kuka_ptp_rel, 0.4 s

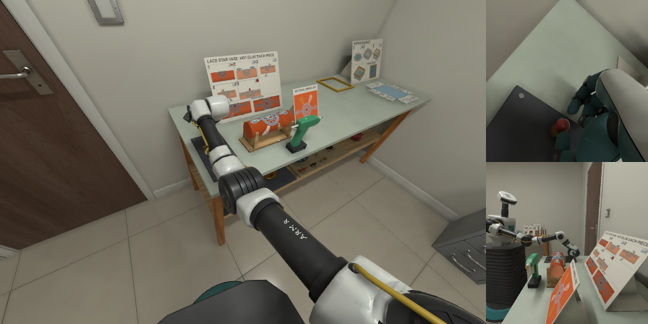R joints 73 -10 43 -4 -66 -3, 776 -105 22, 3 0 -100, 98 18 3, 13, tips 17 27 107, 17 66 108, 6 43 73, -10 40 66, -21 39 59. Torso joints 193. Base. Camera 167 -32 502, 62 -27 -74, -34 -94 6

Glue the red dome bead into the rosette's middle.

GRIP(5.6)
SET_thumb({thumb_x 0.0, thumb_y 4.2, thumb_z 0.5})
SET_index({index_x 0.0, index_y -4.7, index_z 0.1})
SET_middle({middle_x -0.5, middle_y 0.2, middle_z 1.3})
SET_ring({ring_x 0.0, ring_y -0.1, ring_z 1.6})
SET_little({little_x -0.1, little_y 0.0, little_z 0.3})
